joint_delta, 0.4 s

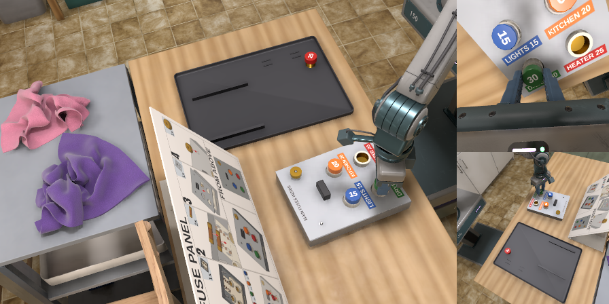R joints -49 45 -17 84 15 53 56, 521 369 69, 0 0 -100, -46 -89 0, 31. Torso joints 480. Camera 906 787 999, -10 -55 -83, -93 34 -11

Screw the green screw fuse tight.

R425526376501613523977470
